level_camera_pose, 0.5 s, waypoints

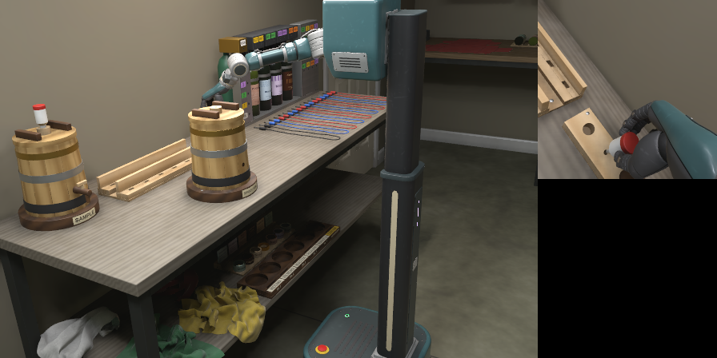R -235 569 2061, 0 100 0, -98 -1 19, 22, tips 16 27 124, 24 63 125, 6 66 125, -10 40 61, -21 40 55. Base. Camera 676, -2 37 93, 100 4 0
R441642765500600500402499519022t500500500i500500500m500500500r500500500l500500500 B500500500

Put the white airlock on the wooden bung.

R443618755500600500402500519007t501515496i499493498m500492497r500501496l500501497
